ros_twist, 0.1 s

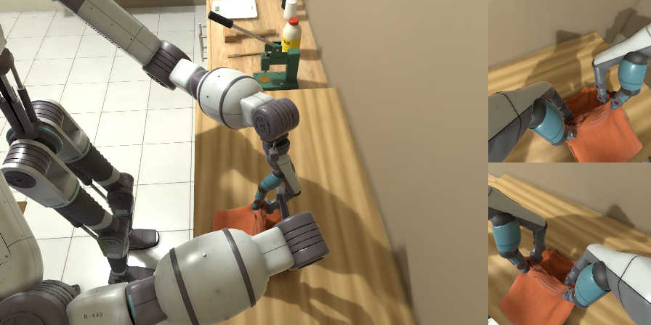R 580 -372 96, -58 22 -78, 82 17 -55, 0, tips 19 44 153, 29 62 154, 7 64 155. L 577 -256 96, -57 -27 -78, -82 14 55, 2, tips 21 -42 154, 30 -64 155, 6 -64 154. Base. Camera 495 -731 922, 4 60 -80, 100 -7 0

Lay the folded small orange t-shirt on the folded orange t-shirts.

right_twist: {linear: {x: 0.008, y: -0.001, z: -0.004}, angular: {x: 0.04, y: 0.05, z: 0.04}}
right_gripper: {position: 0.000}
right_thumb: {thumb_x: 0.000, thumb_y: 0.000, thumb_z: 0.000}
right_index: {index_x: 0.000, index_y: 0.000, index_z: 0.000}
right_middle: {middle_x: 0.000, middle_y: 0.000, middle_z: 0.000}
left_twist: {linear: {x: 0.004, y: -0.002, z: -0.002}, angular: {x: 0.00, y: 0.00, z: 0.04}}
left_gripper: {position: 0.000}
left_thumb: {thumb_x: 0.000, thumb_y: 0.000, thumb_z: 0.000}
left_index: {index_x: 0.000, index_y: 0.000, index_z: 0.000}
left_middle: {middle_x: 0.000, middle_y: 0.000, middle_z: 0.000}
cmd_vel: {linear: {x: 0.000, y: 0.000}, angular: {z: 0.00}}
